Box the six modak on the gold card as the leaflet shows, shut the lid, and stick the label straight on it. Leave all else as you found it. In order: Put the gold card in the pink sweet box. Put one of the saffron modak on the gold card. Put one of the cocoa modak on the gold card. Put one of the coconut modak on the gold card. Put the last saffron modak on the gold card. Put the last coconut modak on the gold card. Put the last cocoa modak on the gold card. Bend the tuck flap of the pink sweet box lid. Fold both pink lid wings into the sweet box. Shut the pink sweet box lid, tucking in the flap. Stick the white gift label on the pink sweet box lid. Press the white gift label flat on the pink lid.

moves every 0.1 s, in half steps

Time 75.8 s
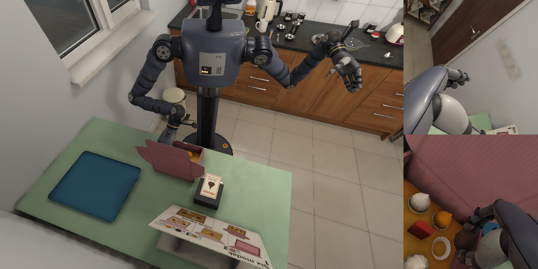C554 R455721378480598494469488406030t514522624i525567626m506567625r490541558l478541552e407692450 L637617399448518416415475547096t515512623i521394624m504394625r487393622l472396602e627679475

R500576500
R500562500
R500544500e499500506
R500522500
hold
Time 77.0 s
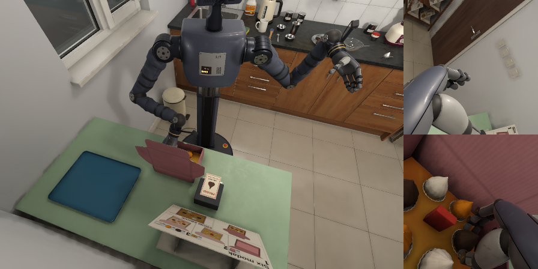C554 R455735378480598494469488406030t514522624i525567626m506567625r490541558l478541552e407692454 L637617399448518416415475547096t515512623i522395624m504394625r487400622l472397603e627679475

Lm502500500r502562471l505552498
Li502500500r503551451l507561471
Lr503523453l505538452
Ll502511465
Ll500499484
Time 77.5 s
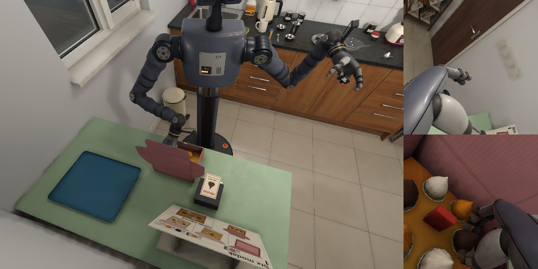C554 R455735378480598494469488406030t514522624i525567626m506567625r490541558l478541552e407692454 L637617399448518416415475547096t515512623i524395624m506394625r490459568l479461563e627679475

Lr500500498
R500498500t501504500i499497500m500499500 Lr500500499
R500496500t501500500i500499500m500499500 Ll500500499
R500494500t500499500i500501500m500501500
R500492500t500498500i500503500m500503500
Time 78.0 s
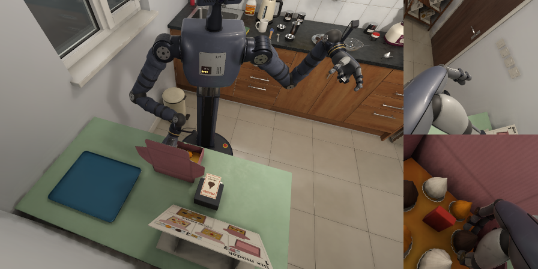C554 R455734378480598494469488406033t515520625i525569626m506568625r490541558l478541552e407692454 L637617399448518416415475547096t515512623i524395624m506394625r490460566l478461560e627679475

R498472499t500497500i500504500m500505500
R499440497t500495500i500508500m500507500r500500502l500500502
R491410500503500499500t500498500r500498503
R475390502505498498500r500499506l501498505e473474471
R456384505511496496500l500499503e458460471
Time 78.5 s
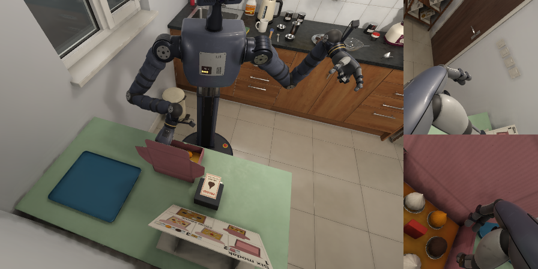C554 R451713378481598496470490405044t515517625i524577626m506576625r490540562l479539556e404689450 L637617399448518416415475547096t515512623i524395624m506394625r490460566l478461560e627679475

R440386509513494495500i499500500m500501500r500501503l500500503e447450477
R430390511516494494500r500500502l500500502e444442484
R426392509516494494500r500500502e443434486
R426392505516492494500e427402488
R426392500514492493500l501500501e410364496
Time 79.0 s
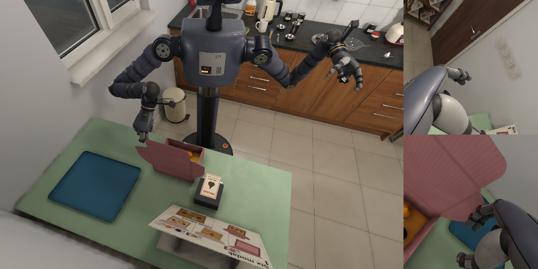C554 R433684381486599508476504403044t515517625i524577626m506576625r490540566l478539558e388671445 L637617399448518416415475547096t515512623i524395624m506394625r490460566l478461560e627679475

R427394488511490494500e415342511
R428398471508490492500e442372518
R435412443500488491500e477432503
R450434415490484493500
R466460392481484494500
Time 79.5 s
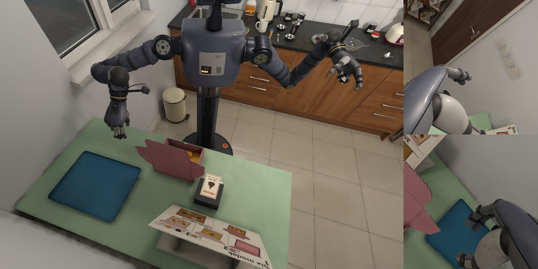C554 R417661367491599506489505401044t515517625i524577626m506576625r490540566l479539559e376647445 L637617400448518416415475547096t515512623i524395624m506394625r490460566l478461560e627679475

R483484379476484496500
R506500376473484497500
R530502380471484496500
R558498392474486495500
R583492410477488497500
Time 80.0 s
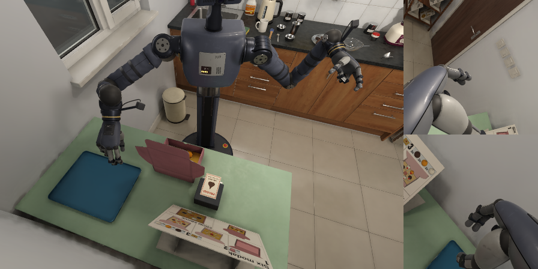C554 R423659335497599483502483401044t515517625i524577626m506576625r490540566l479539559e386656428 L636617399449518416415475547096t515512623i524395624m506394625r490460566l478461560e627679475

R605486428482490497500
R619482447488492497500
R624480465493494497500
R628476477494494498500
R626476485496496498500
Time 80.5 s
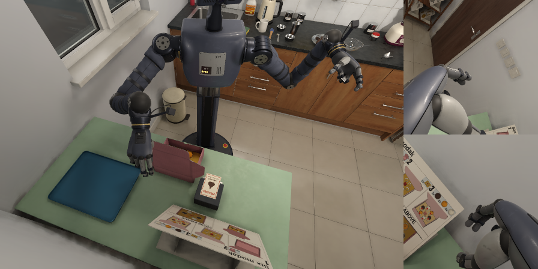C554 R455654324501597475509475404044t515517625i524577626m506576625r490540566l479539559e404660407 L637617399449518416415475547096t515512623i524395624m506394625r490460566l478461560e627679475

R626474487497496497500
R627474490497496497500
R625474489499496497500
R611478489499496497500
R588482493
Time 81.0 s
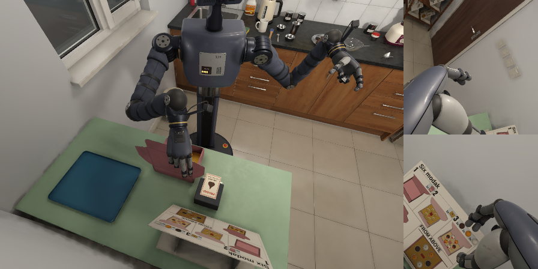C554 R487647320504597474511474404044t515517625i524577626m506576625r490540566l479539559e427657392 L637617399449518416415475547096t515512623i524395624m506394625r490460566l478461560e627679475

R554490497498498499500
R520494498
hold
R497500501
hold
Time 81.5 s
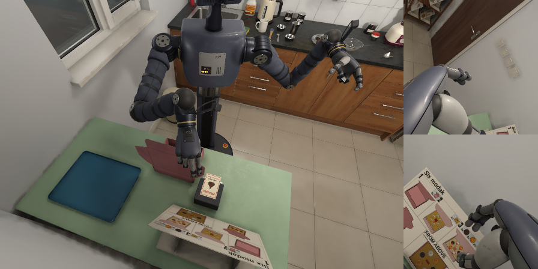C554 R492646320504596474512473404044t515517625i524577626m506576625r490540566l479539559e432655389 L636617399448518416415475547096t515512623i524395624m506394625r490460566l478461560e627679475

B500500496
B500500486
B500500470
R494500499 L494498498 B500500454
B500500442
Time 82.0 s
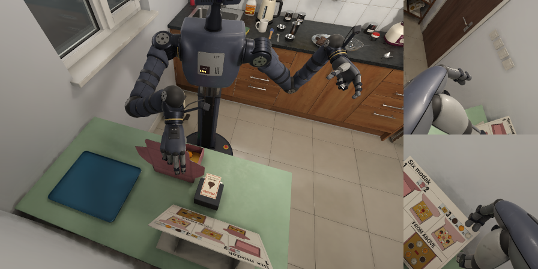C554 R476646323501596473502473404044t515517625i524577626m506576625r490540566l479539559e425655396 L628617387440518422421475555096t515512623i524395624m506394625r490460566l478461560e627679466

R494500499 L494498498 B500500434
R497500501 L498500499 B500500430
R499500502 L500500500 B500500429
B500500432
B500500439
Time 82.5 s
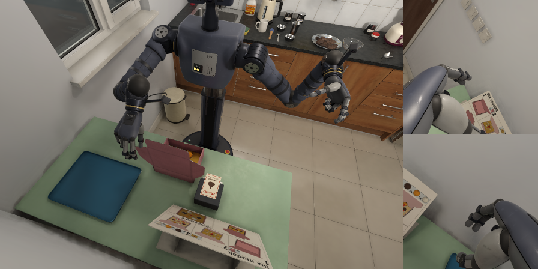C554 R437646337495596474477473406044t515517625i524577626m506576625r490540566l479539559e407655420 L600617360422518440437475574096t515512623i524395624m506394625r490460566l478461560e619679437

B500500450
B499500464
R504498500 L504500502 B499500480
L507500503 B497500494
R507498499 B488500501
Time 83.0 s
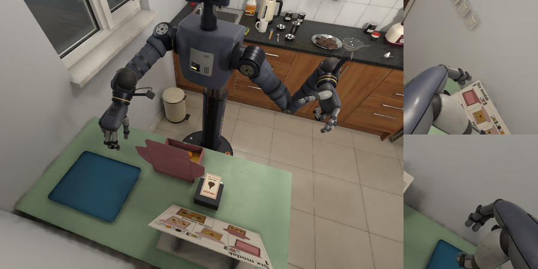C554 R425646345492596474469473409044t515517625i524577626m506576625r490540566l479539559e401655433 L589617353417518447444475579096t515512623i524395624m506394625r490460566l478461560e614679425

R504500500 B474500501
R503496508500500500500 B460500499
B449500498
B442500498
B439500498
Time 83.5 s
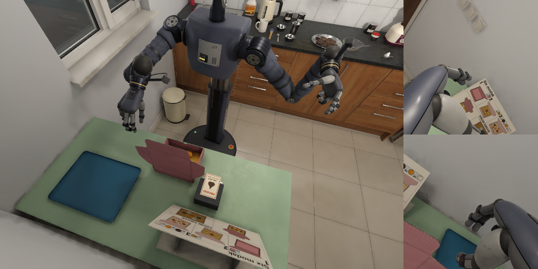C554 R437646367493596474469473409044t515517625i524577626m506576625r490540566l479539559e411655452 L601617376417518447444475579096t515512623i524395624m506394625r490460566l478461560e624679445

B440500498
B446500499
B455500499
B466500500
R496504494 B480500500
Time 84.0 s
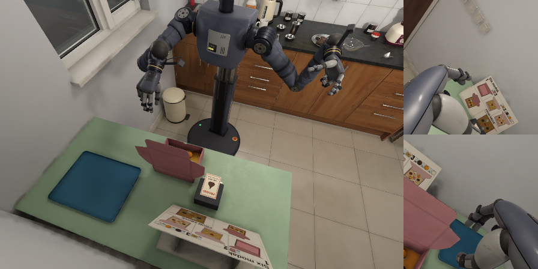C554 R448646390492596474469473409044t515517625i524577626m506576625r490540566l479539559e423655476 L612617398417517447444475579096t515512623i524395624m506394625r490460566l478461560e636679468

hold
hold
hold
hold
L503498508
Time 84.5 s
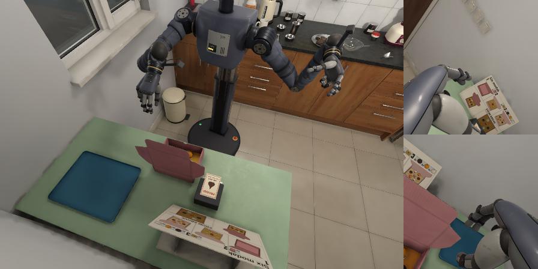C554 R447647389493596475469474409044t515517625i524577626m506576625r490540566l479539559e423655478 L612617397417518447444475579096t515512623i524395624m506394625r490460566l478461560e636679469

hold
hold
hold
hold
hold
